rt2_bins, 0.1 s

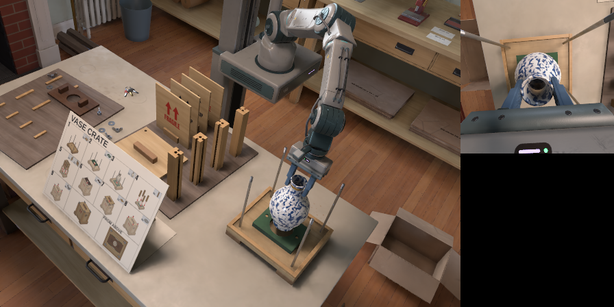R 502 -534 246, -1 -21 -98, -100 0 1, 48. Base. Camera 752 -1312 1095, -38 61 -70, 77 63 13

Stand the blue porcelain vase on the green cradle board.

0 128 127 123 128 128 128 159 128 128 128
